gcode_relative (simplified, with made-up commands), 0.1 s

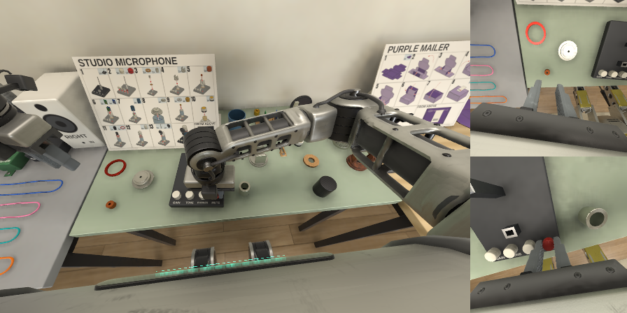R 286 31 47, 0 0 -100, -11 -99 0, 20. L 331 340 191, 0 0 -100, -26 -97 0, 28. Base. Head -6 55. Camera 112 -8 475, 57 -6 -82, -11 -99 0

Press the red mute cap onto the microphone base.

T1 G91 G1 X0.2 Y-0.1 Z-0.4 A0.0 B0.0 C0.0 S0.0
